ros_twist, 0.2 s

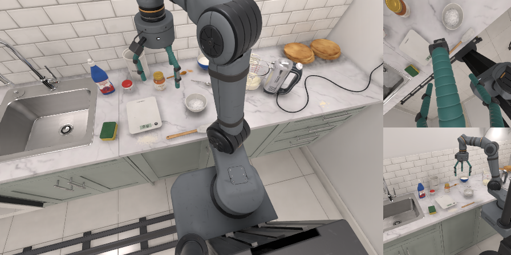R 473 139 1232, 0 0 -100, 0 -100 0, 128. Base. Camera 6 152 1638, 50 -12 -86, -24 -97 0

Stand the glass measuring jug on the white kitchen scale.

twist: {linear: {x: 0.005, y: -0.023, z: -0.010}, angular: {x: -0.05, y: -0.03, z: -0.13}}
gripper: {position: 0.088}
cmd_vel: {linear: {x: 0.000, y: 0.000}, angular: {z: 0.00}}
